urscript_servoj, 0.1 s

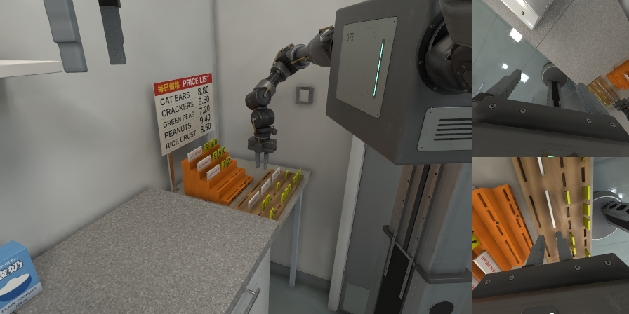R joints 54 81 -96 120 -54 -25 -120, 273 -480 950, 0 0 -100, -87 49 -1, 24. L joints 140 13 -133 79 -74 52 144, 563 220 1422, 0 0 -100, 0 -100 0, 110. Torso joints 937. Base. Camera 405 584 1435, -2 -92 -38, -100 3 -2
servoj([0.9357, 1.4064, -1.6770, 2.0881, -0.9454, -0.4333, -2.0863]) # right
rq_move(200) # right
servoj([2.4383, 0.2338, -2.3207, 1.3851, -1.2947, 0.9062, 2.5201]) # left
rq_move(0) # left
set_torso([0.937])
set_base([0.000, 0.000, 0.0000])

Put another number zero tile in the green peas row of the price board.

servoj([0.8409, 1.3629, -1.7221, 2.1711, -0.8610, -0.5733, -2.0310]) # right
servoj([2.4377, 0.2333, -2.3211, 1.3838, -1.2944, 0.9063, 2.5196]) # left
